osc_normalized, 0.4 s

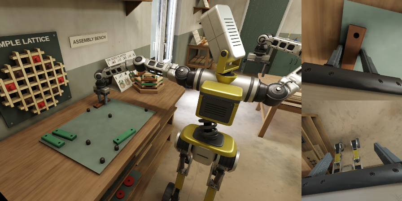R 378 -142 295, 0 0 -100, 0 -100 0, 110. L -68 760 28, 1 0 -100, -2 -100 0, 48. Base. Camera -818 -21 632, 77 40 -49, 47 -88 3

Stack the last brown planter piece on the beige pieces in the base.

[0.000, 0.000, 0.000, 0.000, 0.000, 0.000, -1.00, 0.000, 0.000, 0.000, 0.000, 0.000, 0.000, 0.53, 0.000, 0.000, 0.000]
